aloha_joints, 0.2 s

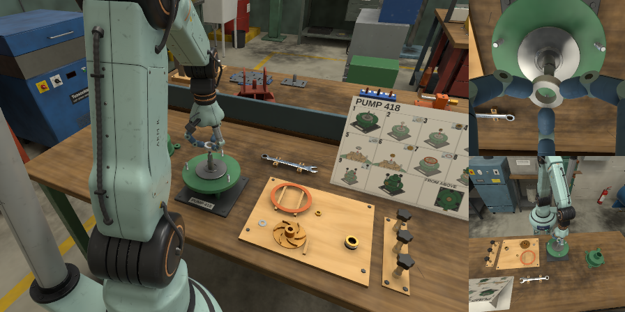R joints -16 6 117 -3 49 -45, 373 103 173, 0 -1 -100, 46 89 0, 29, tips 0 -24 132, 20 11 132, -19 10 132. Torso joints 273. Base. Camera -199 -261 653, 71 35 -61, 43 -90 -2
[-0.273, 0.101, 2.044, -0.059, 0.860, -0.787, 0.21, 0.000, -0.024, 0.132, 0.020, 0.011, 0.132, -0.019, 0.010, 0.132, 0.273, 0.000, 0.000, 0.000]

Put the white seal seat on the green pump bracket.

[-0.270, 0.100, 2.048, -0.050, 0.852, -0.796, 0.10, 0.000, -0.021, 0.130, 0.016, 0.007, 0.130, -0.016, 0.009, 0.131, 0.273, 0.000, 0.000, 0.000]
